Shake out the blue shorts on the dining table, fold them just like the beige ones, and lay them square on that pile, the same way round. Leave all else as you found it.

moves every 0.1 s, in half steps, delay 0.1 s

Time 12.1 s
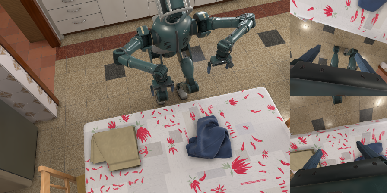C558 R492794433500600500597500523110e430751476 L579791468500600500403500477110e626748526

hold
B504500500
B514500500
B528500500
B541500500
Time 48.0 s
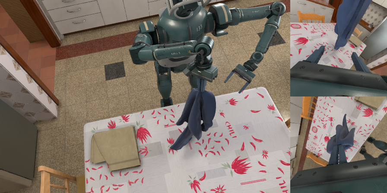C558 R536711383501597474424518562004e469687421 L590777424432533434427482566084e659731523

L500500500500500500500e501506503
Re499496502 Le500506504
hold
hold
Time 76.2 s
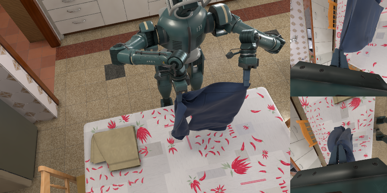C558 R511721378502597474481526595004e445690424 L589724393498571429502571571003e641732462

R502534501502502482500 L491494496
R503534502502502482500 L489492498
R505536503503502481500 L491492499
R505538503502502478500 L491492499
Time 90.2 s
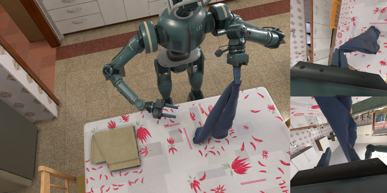C558 R511788396596500473527500596049e411774468 L575711389506573432489568573003e630712453

R507496507500508500500e504510517 L504498498506482506500e495466508
R507496507498510499500e503510518 L504498498506480506500e493466507
R507498507498510499500e504510517 L504498500506480506500e491466506
R509498508500510500500e505512518 L504498500506478506500e488466507
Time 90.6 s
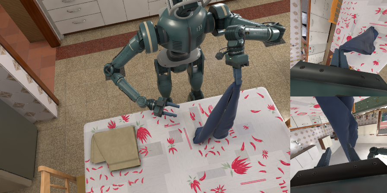C558 R513788397594500467533500594049e411776471 L576711388513577437476564573003e628705455

R510496506500510500500e505512518 L506498499506478506500e485468505
R509498508500510500500e505510515 L506498499508476505500
R509496508500510500500e505508515 L506498499508476505500e481476497
R509496508500512500500e505508515 L504498498507476507500e482470503
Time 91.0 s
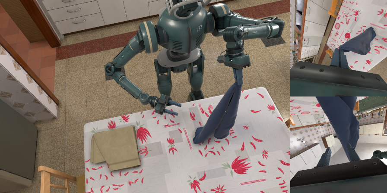C558 R515787399591500459541500591049e412779475 L577711388520581444461559571003e625698455

R509496508500512500497e506508513 L506498499507474507500e482468505
R511498509500512500500e504506512 L504500500506474506500e480470506
R511496509500512500500e502504508 L504500500506474506500e478470505
R509496508500510500500e501502506 L506498499507474507500e476472504
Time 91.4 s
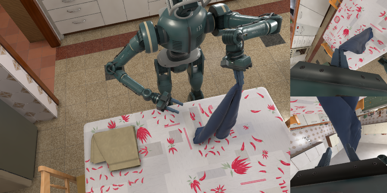C558 R517786401587500451549500587046e413780478 L578711388526584453445553565003e621692456

R509496508501510498500e502502504 L504498500507474507500e475472503
R509498508501512498500 L504498500508476505500e475474503
R509498508500512500500 L503498499508476505500e473478502
R509496508500510500500 L503498499506476506500
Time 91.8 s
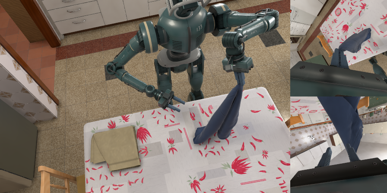C558 R519786402583500444556499583046e414781479 L579711388530588464431546556003e615686457

R507496507498510499500 L503498499506476506500e478488498
R507496507498510499500e507510507 L504498498506478506500
R506498509500510500500e507506504 L503498499507480504500e477488499
R506498509500510500500e506506502 L502500501507480504500e476484501
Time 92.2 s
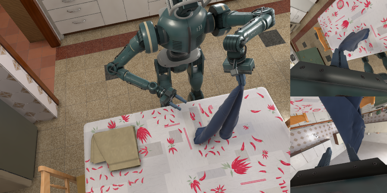C558 R521785404578499437563500578046e415782480 L580711388532591474420540544003e610683456

R507498507500508500500e508508503 L503496499504480505500
R506496506500508500500e508508503 L503498499504482505500
R506496506500508500500e508508503 L503500499505482503500e480496494
R506498506500506500500e508508503 L500500500505482503500
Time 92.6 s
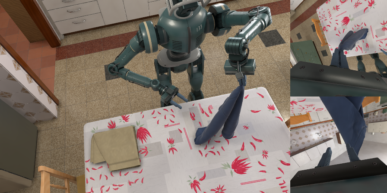C558 R522784406573500432568500573046e416783480 L580711388532593483413536533003e606682455

R506498506500506500500e509510504 L500496500504484505500e479494499
R506498506500508500500 L502498501505484503500
R506498506500508500500 L502496501503484502500
hold
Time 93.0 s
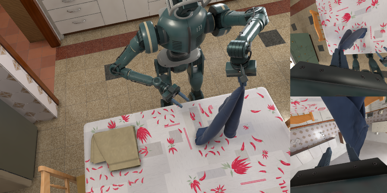C558 R523784407569500428572500569046e418785481 L581711388531595491408532523003e601681454

hold
L500498500500500500500
hold
hold
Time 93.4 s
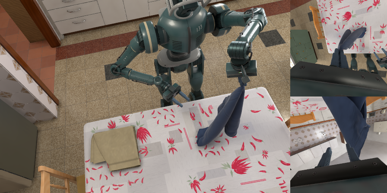C558 R524784407568500427573500568046e419786481 L581711388530595493407531520003e600681454

hold
hold
hold
hold
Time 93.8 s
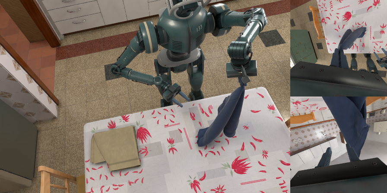C558 R524784407568500427573500568046e419786481 L581711388530595493407531520003e600681454

hold
hold
hold
hold
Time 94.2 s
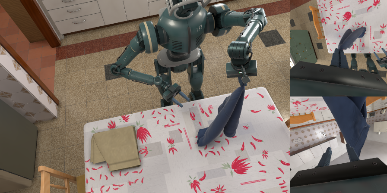C558 R524784407568500427573500568046e419786481 L581711388530595493407531520003e600681454

hold
hold
hold
hold
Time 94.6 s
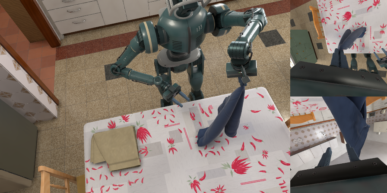C558 R524784407568500427573500568046e419786481 L581711388530595493407531520003e600681454

hold
L501490498496498502500
L500478496492498505500
L500466496488498507500
L502460494483498508500
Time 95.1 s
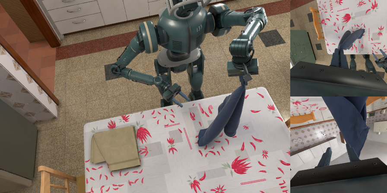C558 R524784407568500427573500568046e419786481 L581708387528595490406530518003e600681454

L504452493479496510500
L503446492478496512500
L503442492478496512500
L504444491476494511500e506478520
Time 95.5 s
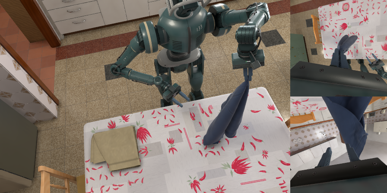C558 R524784407568500427573500568046e419786481 L582697385521595476404524511003e603677458

L504448491479494510500e503480521
L502456494483496508500
L500466496487498506500
L502474497490498505500
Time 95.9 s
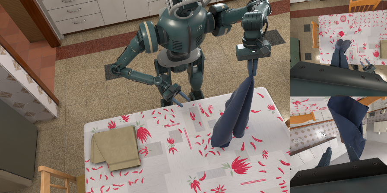C558 R524784407568500427573500568046e419786482 L582687384516592463402518504003e604674462

L501484498493500503500
hold
hold
hold
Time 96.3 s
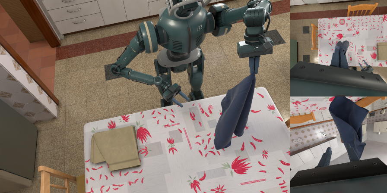C558 R524784407568500427573500568046e419786482 L582684383514591460401517504003e605673463

L500498500
hold
hold
hold
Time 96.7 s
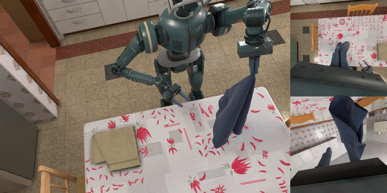C558 R524784407568500427573500568046e419786482 L583684383514591460401517504003e604673463

hold
hold
hold
hold
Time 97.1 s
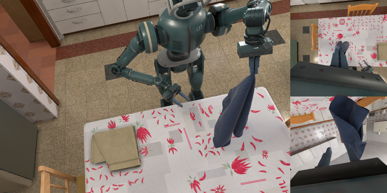C558 R524784407568500427573500568046e419786482 L582684383514591460401517504003e604673463

hold
hold
hold
hold
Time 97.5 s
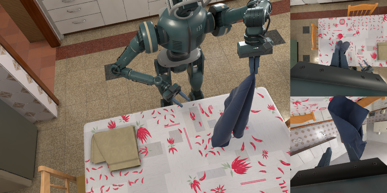C558 R524784407568500427573500568046e419786482 L582684383514591460401517504003e604673463

hold
hold
hold
hold
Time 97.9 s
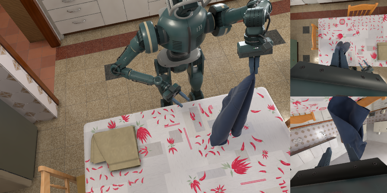C558 R524784407568500427573500568046e419786482 L582684383514591460401517504003e604673463

hold
hold
hold
hold
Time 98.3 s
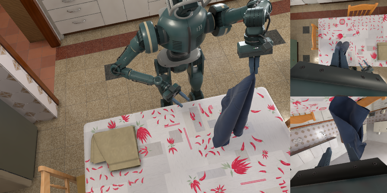C558 R524784407568500427573500568046e419786482 L582684383514591460401517504003e604673463

hold
hold
hold
hold
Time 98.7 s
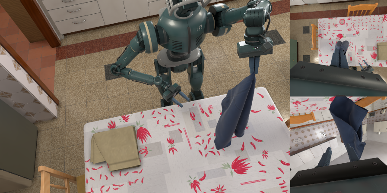C558 R524784407568500427573500568046e419786482 L582684383514591460401517504003e604673463

hold
hold
hold
hold
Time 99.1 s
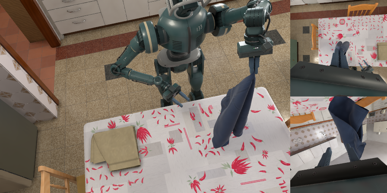C558 R524784407568500427573500568046e419786482 L582684383514591460401517504003e604673463

hold
hold
hold
hold
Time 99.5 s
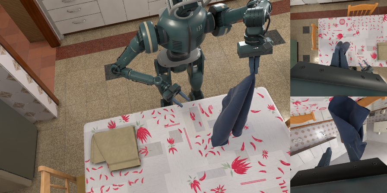C558 R524784407568500427573500568046e419786482 L582684383514591460401517504003e604673463

hold
hold
hold
hold
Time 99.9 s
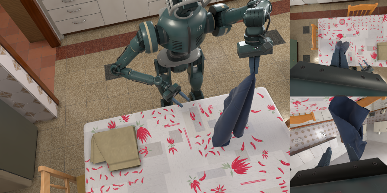C558 R524784407568500427573500568046e419786482 L582684383514591460401517504003e604673463

hold
hold
hold
hold
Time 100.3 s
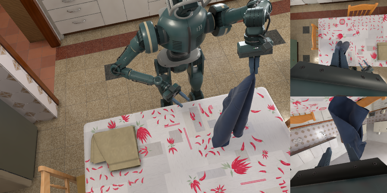C558 R524784407568500427573500568046e419786482 L582684383514591460401517504003e604673463

hold
hold
hold
hold
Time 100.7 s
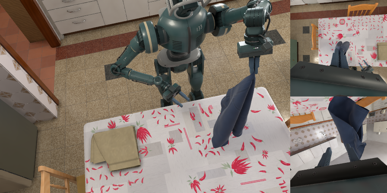C558 R524784407568500427573500568046e419786482 L582684383514591460401517504003e604673463

hold
hold
hold
hold
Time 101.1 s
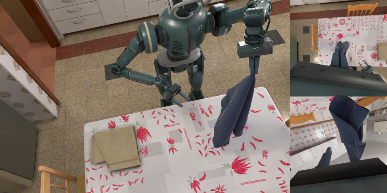C558 R524784407568500427573500568046e419786482 L582684383514591460401517504003e604673463

hold
hold
hold
hold
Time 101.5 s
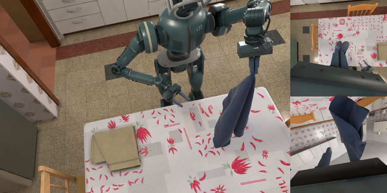C558 R524784407568500427573500568046e419786482 L582684383514591460401517504003e604673463

hold
hold
hold
hold
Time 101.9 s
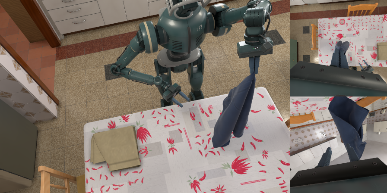C558 R524784407568500427573500568046e419786482 L582684383514591460401517504003e604673463

hold
hold
hold
hold
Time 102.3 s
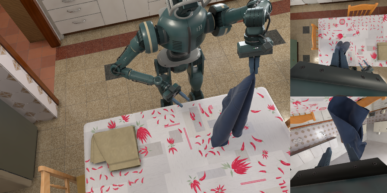C558 R524784407568500427573500568046e419786482 L582684383514591460401517504003e604673463

hold
hold
R507496500500504500500 L497500498499496502500
R514492500498506499500 L493502496497494501500
R519490500498508499500 L494504494498494499500
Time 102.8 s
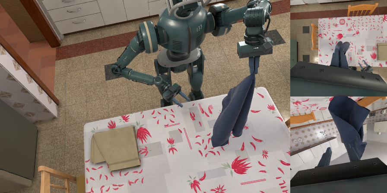C558 R524783407567500426574500567046e420787481 L582684383514591460401516502003e604673463

R519492500498508499500 L494504494498494499500
R521490501498510499500 L493504493496492500500
R521490501498510499503 L493504493496492500500
R523488501497510498500 L490504494497492501500
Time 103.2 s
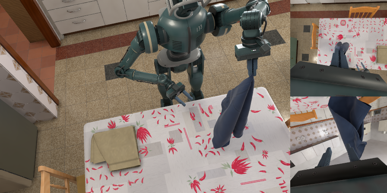C558 R529781407562498422578500562046e426792480 L581685381517590459402517497003e603673462

R523488501496512500500 L489504491497490501500
R526486500497514501500 L489506491496490500500
R528486501498514499503 L489506491496490500500
R529486502497514498500 L489506491496488500500
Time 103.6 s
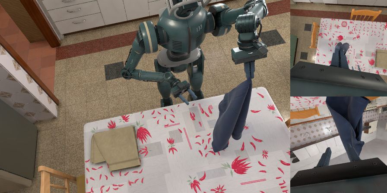C558 R534778407555496416584501555049e436798481 L579687379520589459402517489003e600674461

R528486501497514498500 L489506491496488500500
R518490502e532510495
Re498496473 L498500499
R500500500500500500500e487492465
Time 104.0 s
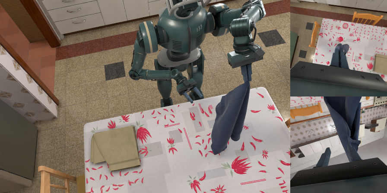C558 R540775408547494412588501547052e447802482 L577688378523588458403517482003e597674459

R510494499498506499500e519506489 L495502497498496499500
R523488501498512499503e553516510 L491504492497490501500
R531486503498514499500e558516502 L489506491496488500500
R531486501497514498500e552508481 L489506491496488500500
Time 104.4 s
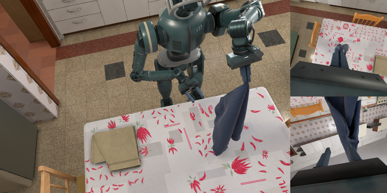C558 R543774408543493410590500543055e451803479 L576689377525587458404517478003e596674458

R528486501497514498500e544504472 L489506491496490500500
R525486502498512499500e541502469 L489504491496490500500
R523488501498510499500e540502476 L491504492497492501500
R521490501498510499504e538500482 L491504492497492501500
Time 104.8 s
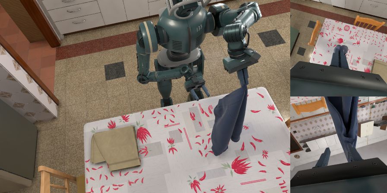C558 R549771408533491406594500533055e462804474 L573691374529586458406517470003e592675457

R521490501498510499500e536498485 L493504493496492500500
R519490500497510501500e533498486 L493504496497492498500
R518490502497508501500e531500492 L493502496498494499500
R515492503498506499500 L493502496497494501500
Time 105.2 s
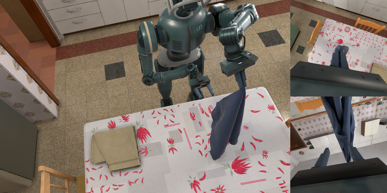C558 R554769408526489404597501526059e470804470 L572692373532585458408516464003e589676456

R511496502498504499500 L497502498
hold
L500498500
hold
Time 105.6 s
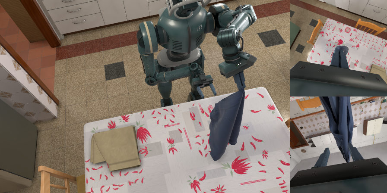C558 R556768408523488403597500523059e474804470 L571693372533585458409516461003e588677455

hold
hold
hold
hold
